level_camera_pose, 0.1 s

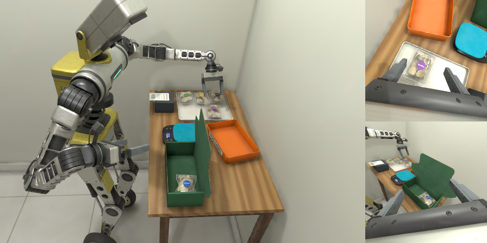R -116 629 636, 72 29 63, 69 -41 -59, 110. L 232 835 1287, 16 83 -54, -96 1 -27, 90. Base. Camera 971, 4 63 77, 100 -7 0
R471657409572529563569459441110 L558709572516583446404501473090 B500500500

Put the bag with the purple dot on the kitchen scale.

L561714576516583447404501472090
